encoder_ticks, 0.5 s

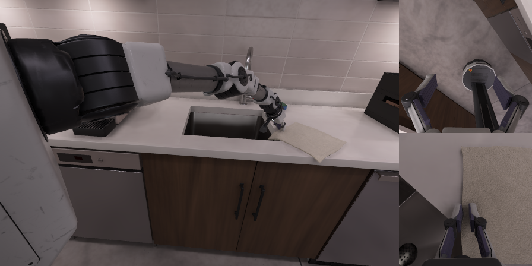R joints 65 78 26 14 -20 13, 118 -1047 20, -10 -66 -75, -99 6 8, 13. L joints 133 0 58 0 -74 0, 680 247 329, 0 0 -100, 0 -100 0, 96. Torso joints 731. Camera -233 -177 448, 64 -58 -50, -66 -75 4
2785,2934,2346,2202,1815,2191,13,3557,2048,2712,2048,1206,2048,96,731

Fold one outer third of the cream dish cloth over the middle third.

2788,2943,2361,2224,1827,2161,6,3556,2048,2711,2048,1205,2049,96,731
